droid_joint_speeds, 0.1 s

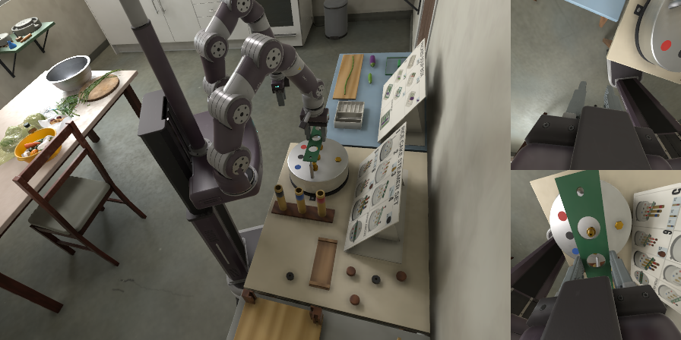R joints -33 20 27 101 -1 32 -28, 367 10 246, 0 -2 -100, 89 -46 0, 49. L joints 27 7 36 122 0 16 -46, 292 306 228, 0 0 -100, -32 -95 1, 36. Torso joints 828. Base. Camera 181 -862 1116, -6 67 -74, 97 -15 -21

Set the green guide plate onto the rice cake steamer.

[-0.09, 0.17, 0.03, -0.13, 0.00, -0.07, 0.09, 0.58, 0.00, 0.00, 0.00, 0.00, 0.00, 0.00, 0.00, 0.62, 0.000, 0.000, 0.000, 0.00]
